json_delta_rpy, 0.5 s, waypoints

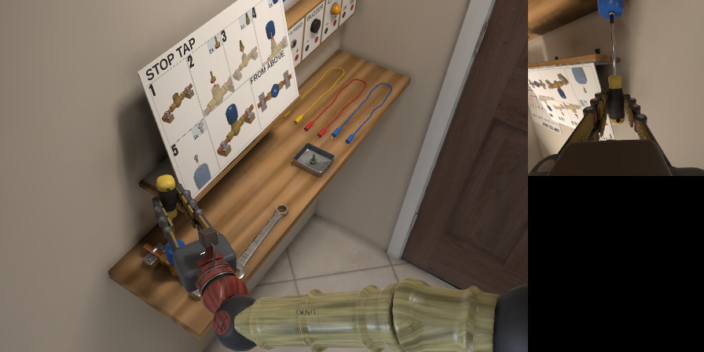R 584 -173 253, 77 -63 -6, 63 77 1, 32. Camera 206 371 1040, 23 -63 -74, -93 -37 3

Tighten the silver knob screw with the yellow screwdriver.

{"arm": {"position": {"x": 2.0, "y": 1.6, "z": -3.5}, "rotation": {"roll": 0.3, "pitch": 0.3, "yaw": -13.4}, "grip": 0.14}}
